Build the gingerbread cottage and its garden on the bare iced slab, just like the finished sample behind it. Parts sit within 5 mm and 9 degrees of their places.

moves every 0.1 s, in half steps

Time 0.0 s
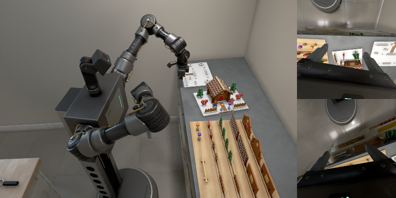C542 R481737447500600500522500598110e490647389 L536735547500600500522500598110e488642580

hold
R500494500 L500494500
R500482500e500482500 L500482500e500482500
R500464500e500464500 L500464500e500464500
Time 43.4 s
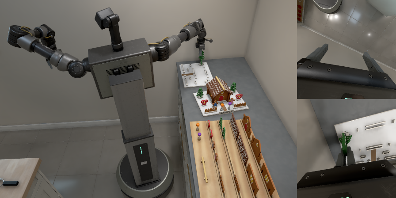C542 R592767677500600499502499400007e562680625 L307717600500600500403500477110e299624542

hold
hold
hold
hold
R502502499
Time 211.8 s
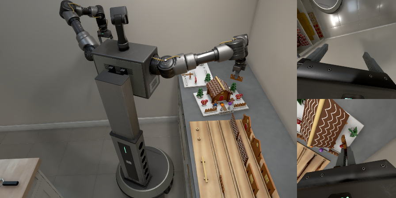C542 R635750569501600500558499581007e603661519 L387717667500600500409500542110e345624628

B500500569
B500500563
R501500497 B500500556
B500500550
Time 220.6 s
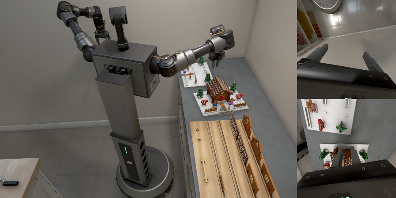C542 R606748600500600500593500537025e598660542 L386717667500600500409500541110e344624627

R501500497 L502498499 B500500425
L502500499 B500500422
R501498497 B500500418
B500500417
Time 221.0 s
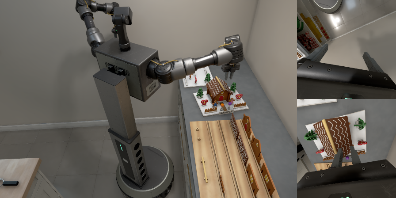C542 R621748555500600500599500512025e599660506 L427717677500600500423500563110e371624647

B500500415
B500500414
B500500414
B500500414
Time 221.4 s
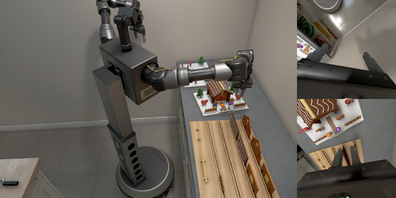C542 R625748509500600500599500486025e591660467 L467717676500600500441500581110e406624661

B500500417
B500500419
B500500422
B500500425
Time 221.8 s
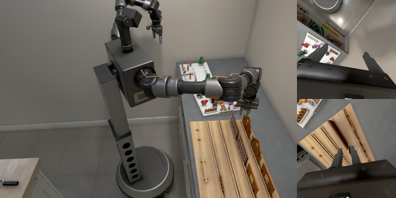C542 R617748467500600500593500463025e574660434 L503717666500600500462500592110e441623666

B500500428
B500500434
B500500439
R499500503 B500500445
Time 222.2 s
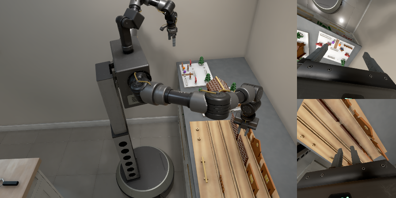C542 R604748434500600500584500446025e555660410 L530717652500600500480500598110e470623664

B500500451
L498500504 B500500457
R499498503 B500500464
B500500472
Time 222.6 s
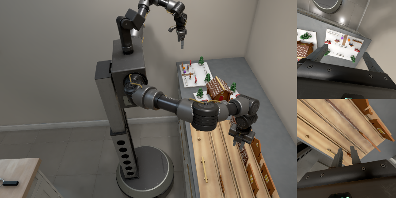C542 R592748416500600500577500437025e540660396 L545717641500600500492500600110e488624659

R501498502 L498500501 B500500480
B500500487
R502500503 L497500502
hold
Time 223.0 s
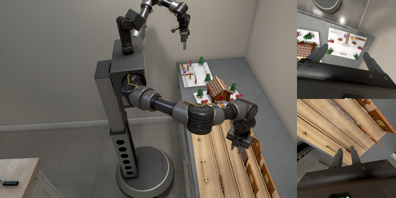C542 R589748411500600500575500434025e534660393 L549716638500600500495500600110e494624657

hold
hold
hold
hold
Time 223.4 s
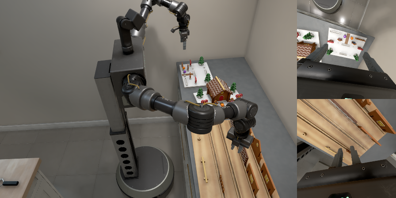C542 R589748412500600500575500434025e535660393 L548717638500600500495500600110e494624657

R493508490500496500500
R485520481500490500500
R471536466500478500500
R463548455500464500500
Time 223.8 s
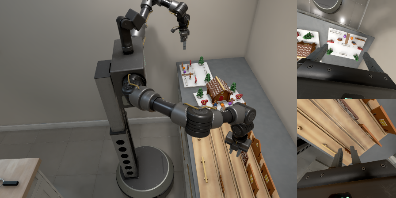C542 R586753408500600500582500442025e533662390 L548717638500600500495500600110e493624657

R456558443500452500500
R454562440500444500500
R450564437500440500500
R451566439500442500500
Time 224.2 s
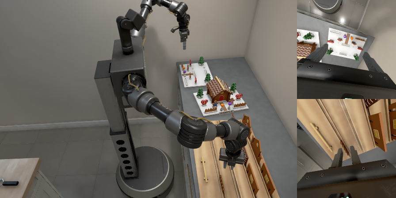C542 R577766395500600500597500477025e525667383 L548716638500600500495500600110e493624657

R456566447500454500500
R467566460500470500500
R481556474500484500500e488534489 Le502500499
R492542488
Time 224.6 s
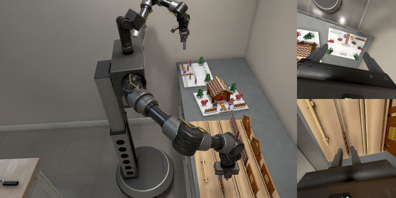C542 R571778388500600500600500497025e521673379 L548716638500600500495500600110e493624657

R498522497
hold
hold
hold
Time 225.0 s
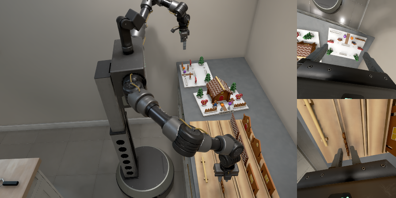C542 R571780388500600500600500497025e521675379 L548717638500600500495500600110e493624657

hold
R500512500499500498500
R500524500
R498538501501500497500
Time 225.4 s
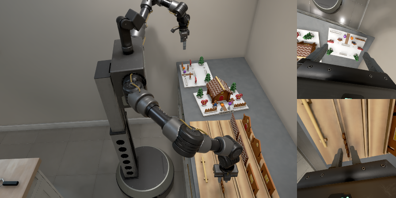C542 R571783388500600500600500496025e521677379 L548717638500600500495500600110e493624657

R500544500
R500540500
R500528500500500500500
R500516500
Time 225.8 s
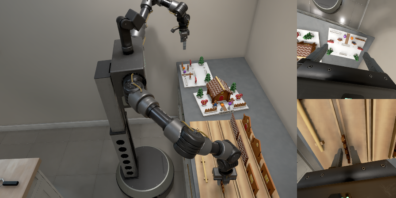C542 R571790388501600500600499496025e522681380 L548716638500600500495500600110e493624657

R500506500
hold
R498498501500500500493
hold
hold
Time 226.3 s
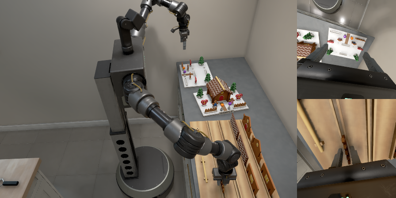C542 R571790388501600500600499496019e523681381 L548717638500600500495500600110e493624657

R500500500500500500493
hold
R500500500500500500496
hold
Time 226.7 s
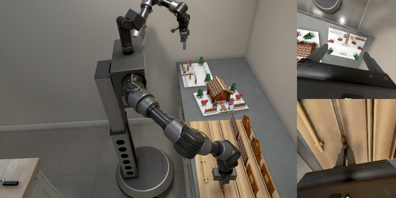C542 R571790388501600500600499496007e523681381 L548717638500600500495500600110e493624657

R500500500500500500497
hold
hold
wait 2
R500484500
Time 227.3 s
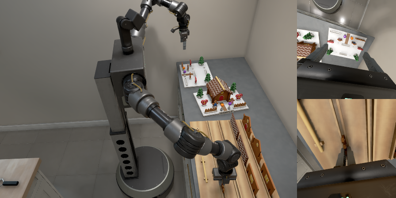C542 R571790388501600500600499496007e523681381 L548717638500600500495500600110e493624657

R501466502
R501440509500502500500
R500424522500506500500
R503414546500516500500
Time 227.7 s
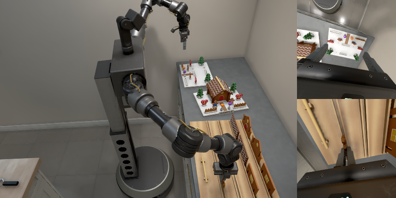C542 R571778391501600500600499493007e520676379 L548716638500600500495500600110e494624657

R505418563500526500500
R510420577500534500500
R507422581501540502500
R507422581501542502500
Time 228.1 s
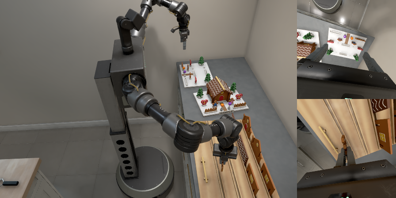C542 R572762406501600500595499470007e521669380 L548717638500600500495500600110e493624657

R506422579501542502500e526456526
R507426577501536502500e532444534
R507432569499530503500e529444534
R503448553499520503500e522462526
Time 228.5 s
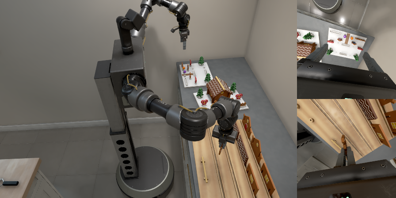C542 R573747420501600499586499448007e527659385 L548716638500600500495500600110e493624657

R502466537500512500500e516474521
R502484518500506500500e507482510
hold
hold
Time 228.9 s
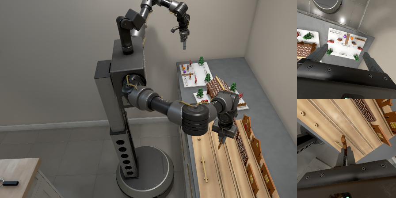C542 R574744423501600499583499445007e529655388 L548717638500600500495500600110e494624657

hold
hold
B500500502
B500500507
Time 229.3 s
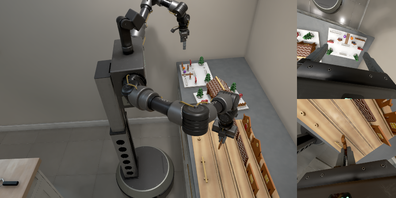C542 R574744424501600499584499445007e529656388 L548717638500600500495500600110e493624657

B500500516
B500500527
R500498504 L498500504 B500500536
B500500543
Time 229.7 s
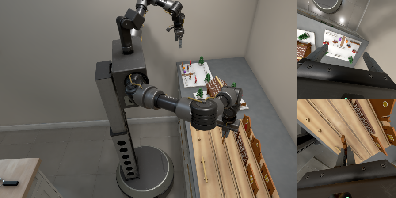C542 R580744433501600500587499451007e538656394 L540716645500600500488500599110e484624660

B500500551
R499498503 B500500558
L497500499 B500500565
B500500569
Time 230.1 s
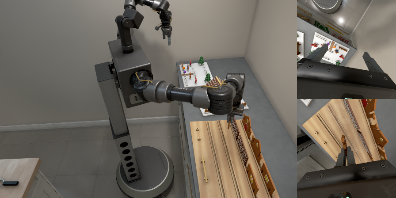C542 R595744461501600500595499469007e558655412 L514717661500600500469500595110e459624665

L497500502 B500500574
R499500503 B500500578
B500500580
B500500583
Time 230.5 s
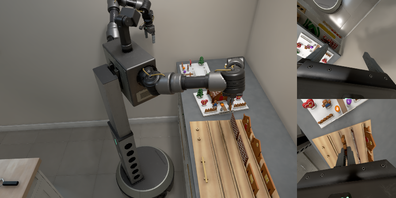C542 R603744493501600500599499489007e579655441 L483717673500600500451500587110e425624665

B500500583
B500500585
B500500584
B500500581
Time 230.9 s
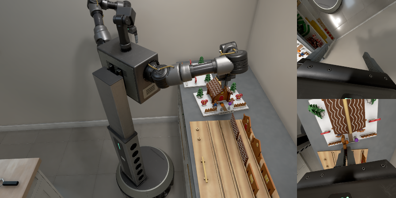C542 R604744538501600500599499516007e594655477 L439717678500600500429500570110e390624656

B500500579
B500500574
B500500569
B500500564
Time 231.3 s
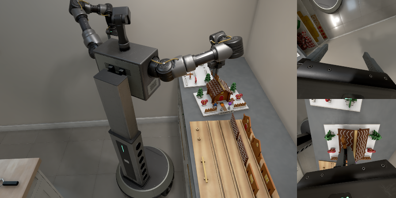C542 R596744572501600500593499537007e600655511 L405717673500600500415500553110e361624641

R501498497 B500500557
L502500499 B500500549
B500500542
B500500534
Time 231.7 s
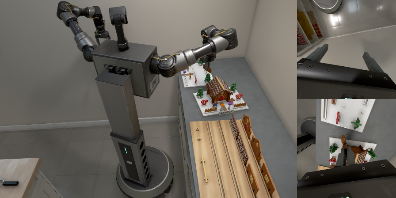C542 R588744591501600500587499549007e599655535 L386717667500600500409500542110e344624627

R503502498 L504498500 B500500526
B500500517
R504500495 L504498500
R502500496
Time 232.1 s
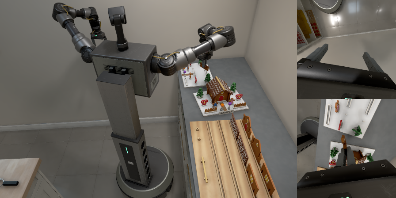C542 R584744599501600500584499553007e598655543 L378717664500600500407500537110e338624621

hold
hold
hold
hold
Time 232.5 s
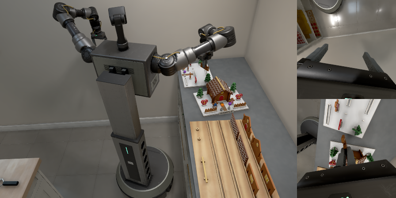C542 R585744598501600500585499553007e599656543 L379716664500600500407500537110e339624621

R489508505500504500500
R477518512500508500500
R460534523500516500500
R449546531500524500500
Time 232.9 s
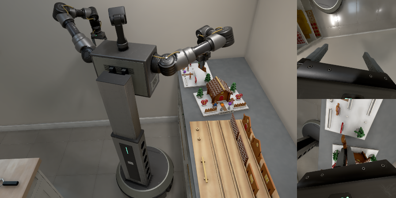C542 R581747600501600500587499549007e598657546 L379716663500600500407500537110e339624621

R434558538500532500500
R427562542500540500500
R423564543501544502500
R425564542501544502500
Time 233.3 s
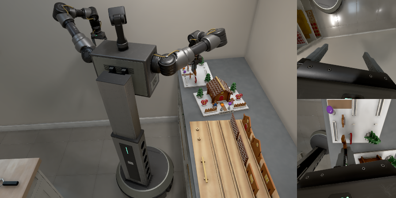C542 R565761610500600500598500521007e592665560 L379717664500600500407500537110e339624621

R432566539501538502500
R441570534500532500500e463546560
R454572525502520499500
R472568516
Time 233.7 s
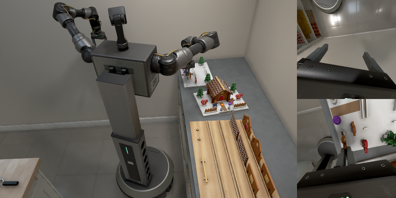C542 R554775616500600500600500502007e584675572 L379717664500600500407500537110e339624621

R487556506
R497544502
R500522500
hold
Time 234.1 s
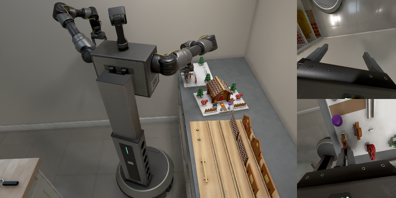C542 R553783616500600500600500502007e582681574 L379716664500600500407500537110e339624621

hold
hold
R500500500
hold
R499504498498502501500
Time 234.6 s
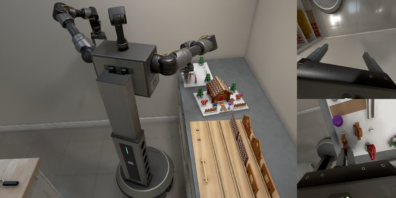C542 R553783616500600500600500502007e582681574 L379717664500600500407500537110e339624621

R499506498
R499508498
R500510500
R500510500
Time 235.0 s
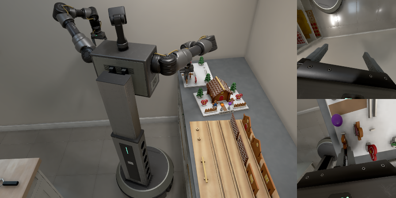C542 R553784616500600500600500501007e582682574 L379717664500600500407500537110e339624621

R500510500
R500510500
R499510498
R499510498
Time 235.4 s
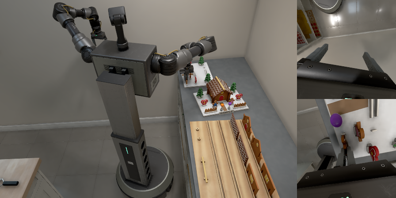C542 R553786616500600499600500501007e582684574 L379716664500600500407500537110e339624621

R500510500
R500510500
R500510500
hold
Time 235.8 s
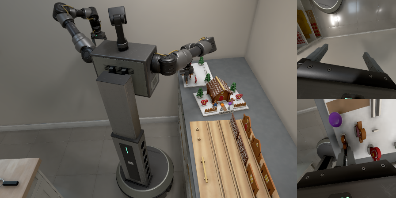C542 R553788616500600499600500501007e581685575 L379717664500600500407500537110e339624621

hold
hold
hold
R500500500
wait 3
R500500500500500500518
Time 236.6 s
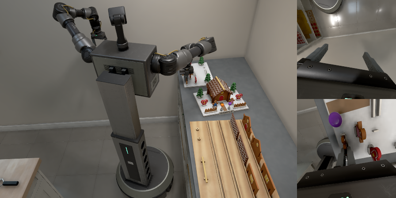C542 R553788616500600500600500501007e581685574 L379717664500600500407500537110e339624621

hold
hold
hold
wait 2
R500494500
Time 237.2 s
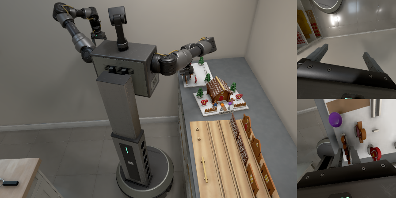C542 R553788616500600500600500501025e581685574 L379716664500600500407500537110e339624621

R500482500
R502460499
R503434498
R513412494
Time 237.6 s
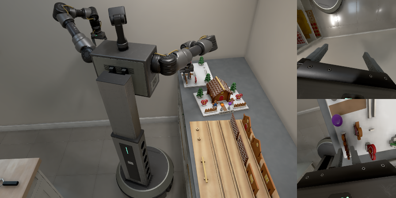C542 R553781616500600500600500501025e583681573 L379717664500600500407500537110e339624621

R526402485
R545404478500498500500
R563416469500490500500
R579432460498484501500
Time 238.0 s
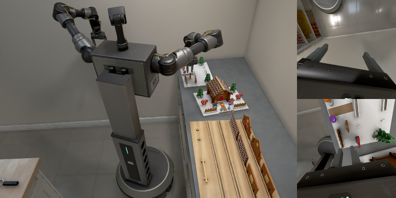C542 R561763612500600500600500504025e589669565 L379717664500600500407500537110e339624621

R589452454498480501500e539462427
R597468451498480501500e536474427
R599478450500478500500e533484426
R602482451499476498500e530490428
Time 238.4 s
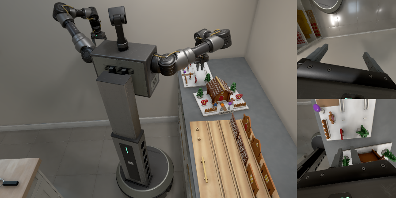C542 R580755603500600500598500518025e597663550 L379716664500600500407500537110e339623621

R602482451499474498500e525490432
R600482449500474500500e520490435
R602482451500474500500
R600482449500476500500
